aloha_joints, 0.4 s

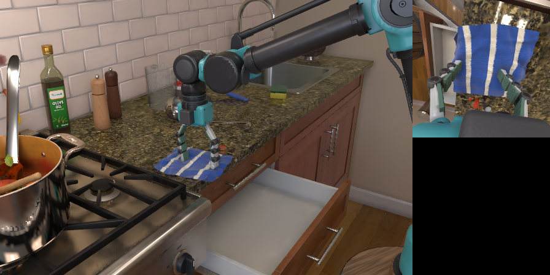R joints -31 22 116 0 94 -84, 732 271 925, -6 -3 -100, 91 41 -7, 90. Camera -126 761 1414, 79 -47 -39, -51 -86 0
[-0.534, 0.387, 2.020, 0.007, 1.635, -1.459, 0.78]

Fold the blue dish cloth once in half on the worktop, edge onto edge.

[-0.524, 0.448, 1.989, 0.013, 1.652, -1.428, 0.77]
